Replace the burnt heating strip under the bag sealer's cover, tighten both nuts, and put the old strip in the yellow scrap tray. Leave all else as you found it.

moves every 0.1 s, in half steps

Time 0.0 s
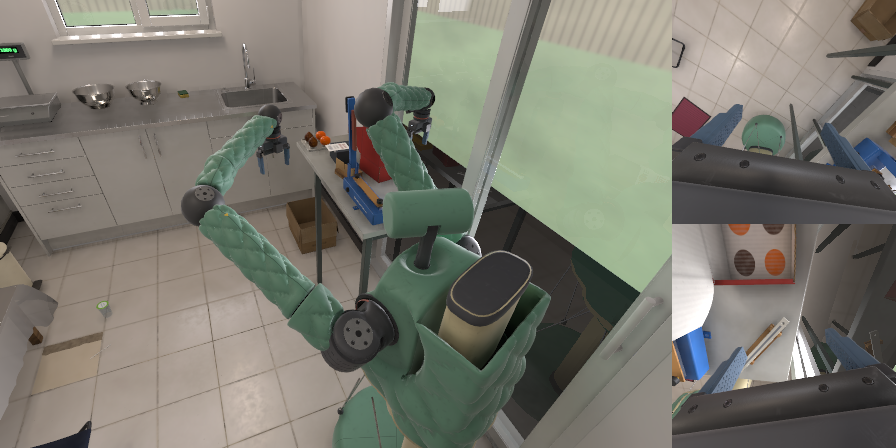C538 R594676621500600500574500568110e533594514 L441680574500600500574500568110e412643452

R501496496 L501496496
E510502
E534506
E568512
E601517
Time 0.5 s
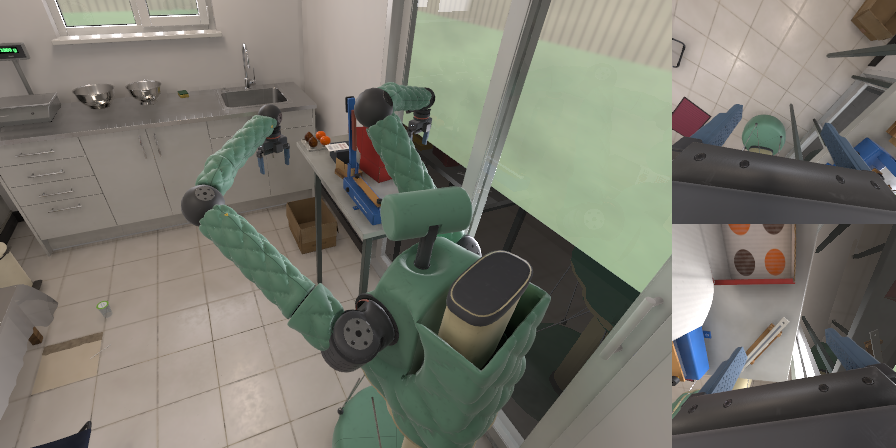C538 R594676621500600500574500568110e533594514 L441680574500600500574500568110e412643452

E625521
E631522
E620521
E592516
E555510
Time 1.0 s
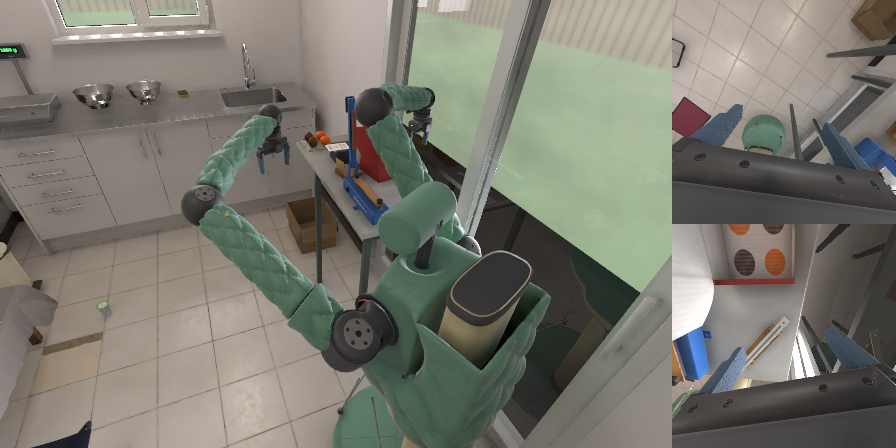C538 R594676621500600500574500568110e533594514 L441680574500600500574500568110e412643452

hold
hold
hold
hold
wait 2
Re486516515
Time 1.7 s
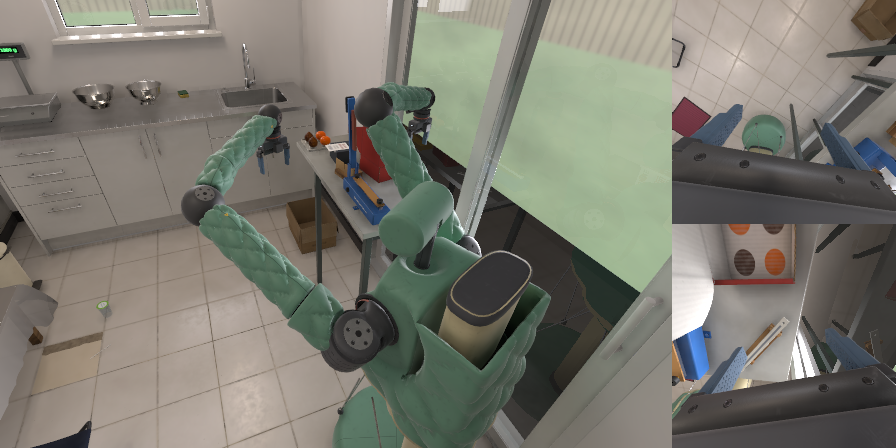C538 R594676621500600500574500568110e533594514 L441680574500600500574500568110e412643452

Re469534522
Re452552530
Re443562534
Re444564536
Re449566535
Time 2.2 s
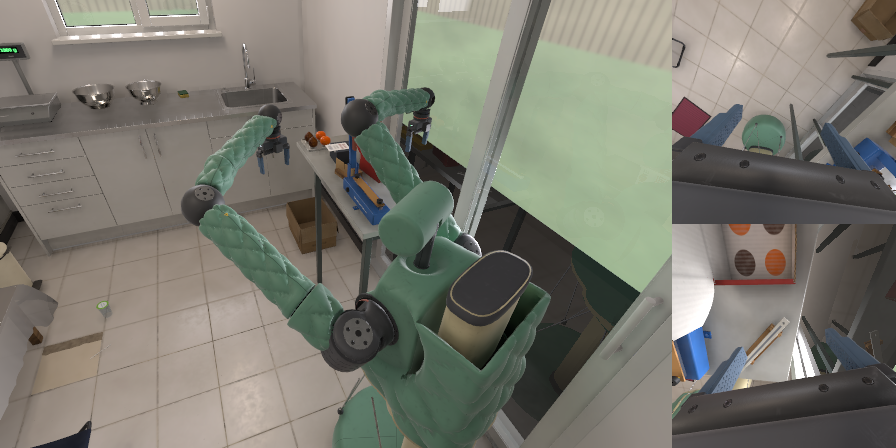C538 R594676621500600500574500568110e523604518 L441680574500600500574500568110e412643452

Re451568535
Re453570537
Re457570536
Re460574537
Re463574537
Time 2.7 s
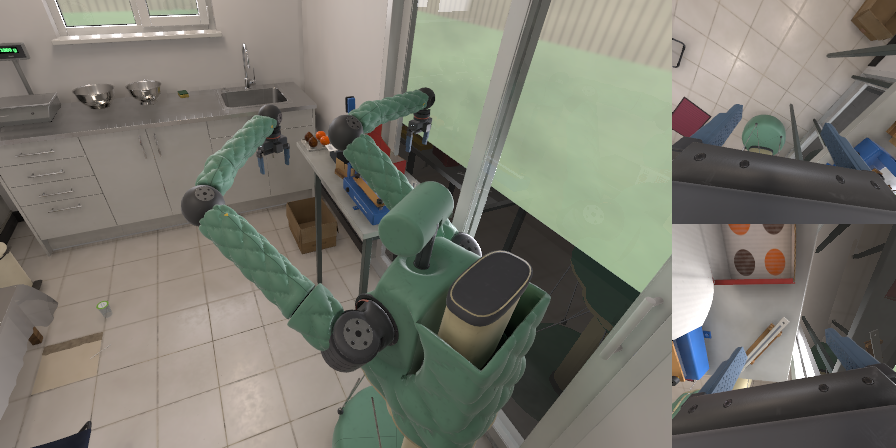C538 R594676621500600500574500568110e513619525 L441680574500600500574500568110e412643452

Re465574537
Re468576538
Re471578538
R502496496500500500460e475576538 L499496496500500500460
R502492486500500500460e482550520 L497498485500496500460
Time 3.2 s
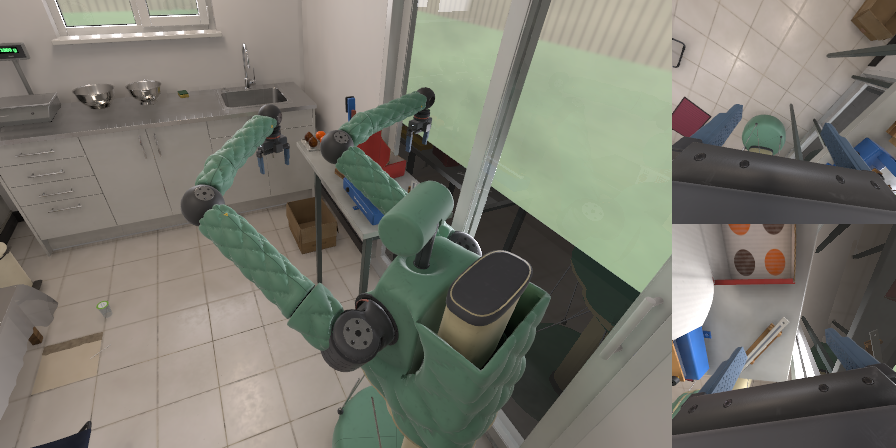C538 R594676621500600500574500568102e506636533 L441680574500600500574500568106e412643452

R502486472500500500460e484524499 L494498467502492499460
R504474445500500500469e482500476 L488494439502486499461
R508464423 L481492412500480500500
R511460413 L476494392500474500500
R509462417 L473496381500470500500
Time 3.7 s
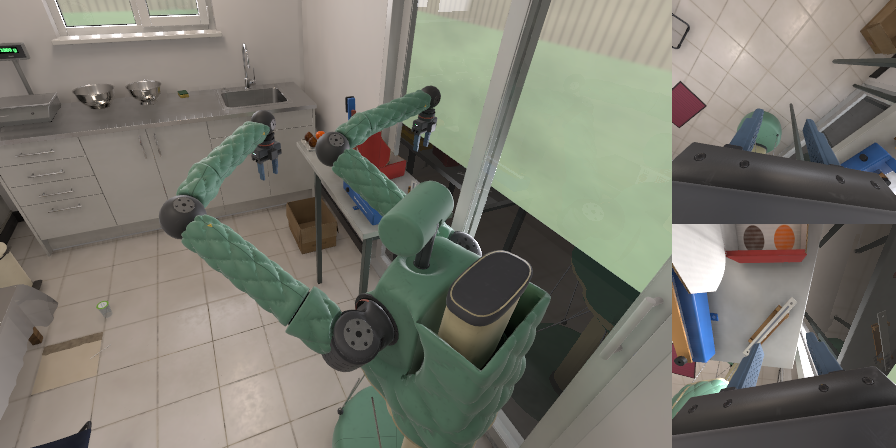C538 R596670605500600500574500568060e502634526 L437680554500600500561500579056e404642437

R508470433500500500500 L473496374500468500500e455502394
R504478455e484514485 L475498377499468498500e462500394
R506488474e487522499 L474498376499468498500e466504391
R504494485e490520503 L472496377499468498500e467510390
L474496376499468498500e472514390
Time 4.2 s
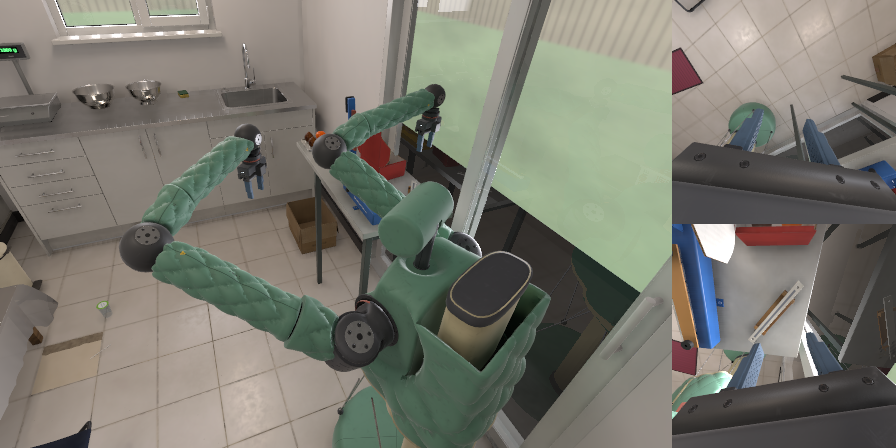C538 R596666596500600500574500568060e500634522 L429680523500600501537499593056e394641406

L475494374500468500500e477514390
R504498499 L474494373498468501500e482518387
L475494377498468501500e487520391
L476496379497468500500e492526390
L475494377499468498500e495530385
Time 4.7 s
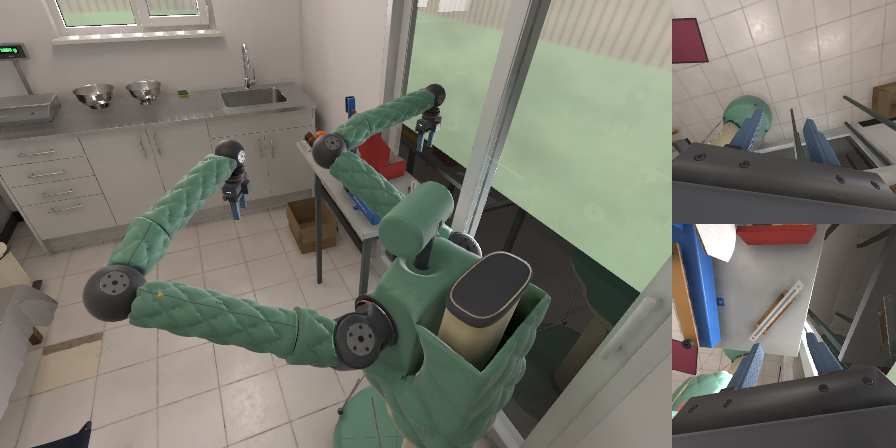C538 R596666596500600500574500568060e500634522 L422679491500600501509499600056e390645374

L476496379499468498500e499534387
R503498500 L474494376500468500500e504540386
L474496376498468501500e508544388
L474496376497468500500e512550390
L476494379497468500500e517552394
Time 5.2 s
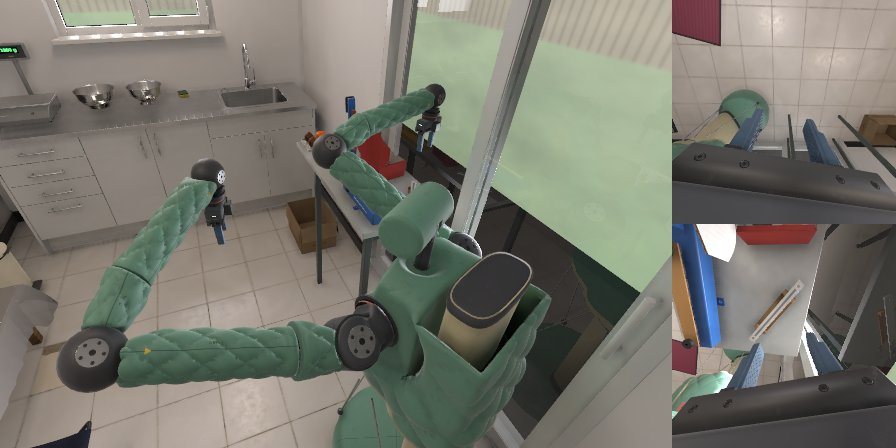C538 R596665596500600500574500568060e500634522 L415679459500600501480500598056e392655343

L475496377498468501500e522556395
L478494385500470500500
L480494398500474500500
L485496425497480500500
L491496450497486500500
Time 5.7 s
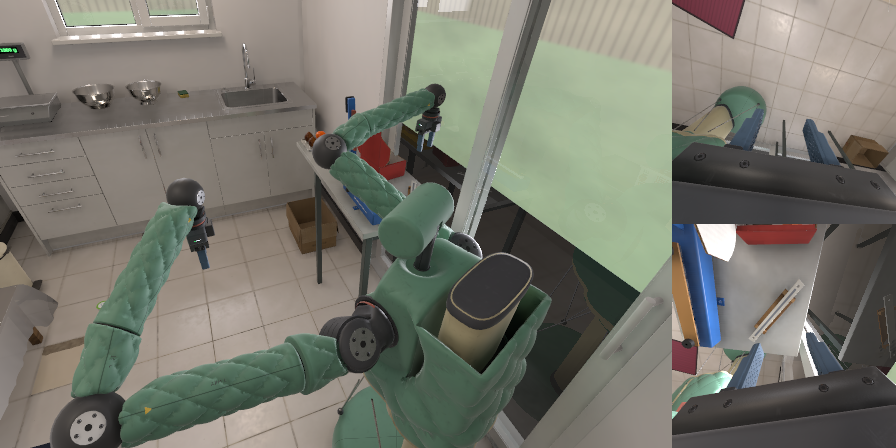C538 R596665596500600500574500568060e500634522 L409679434500600500459500591056e398669319

L496496471
L500496483500496500500
hold
hold
hold
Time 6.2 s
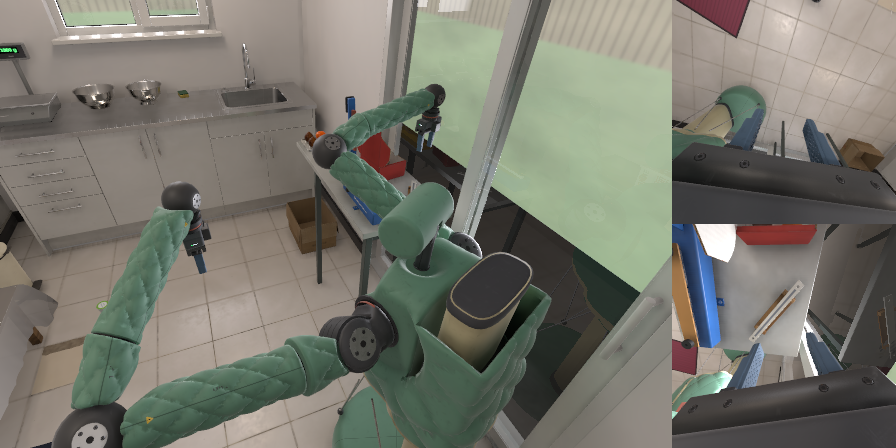C538 R596666596500600500574500568060e500634522 L409679431501600500456500590056e399672315

hold
hold
hold
R504498499 L504496499
R507498500 L507494500
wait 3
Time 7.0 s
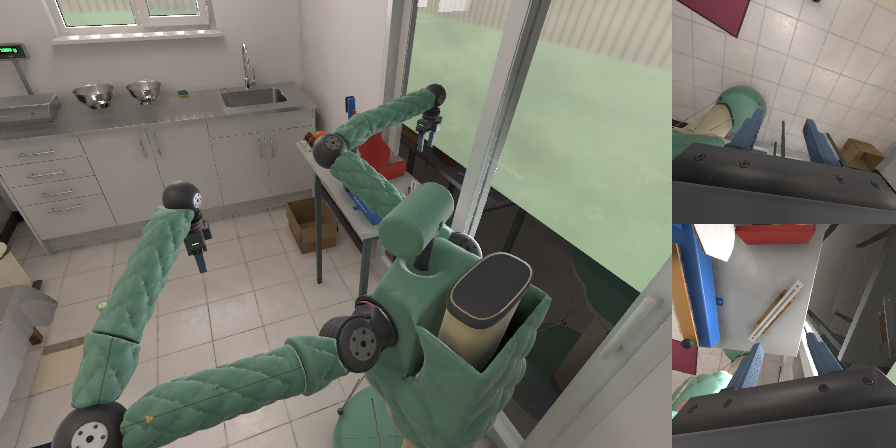C538 R597665596500600500574500568060e500634522 L409678431500600500456500590056e399672316

hold
B501502498
B503506494
B506512488
B509518483
B512524476
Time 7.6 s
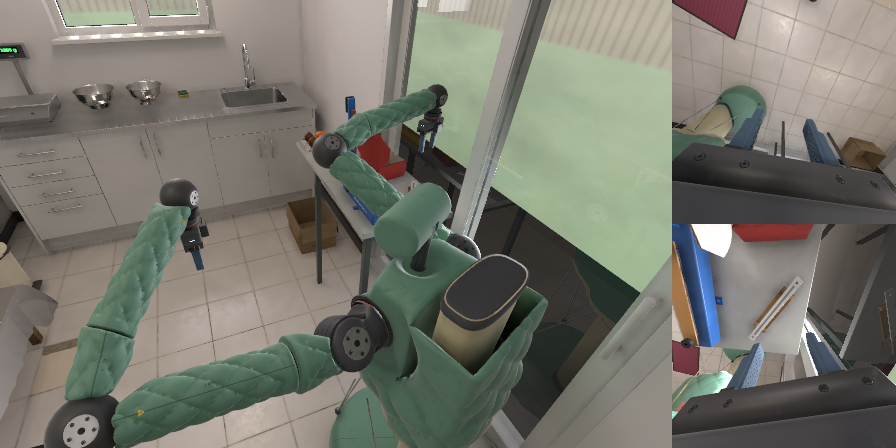C538 R598666594500600500576500565060e498634523 L406678434500600500459500591056e392672319

B515529471
B518535465
B521540460
B524544455
B526547452
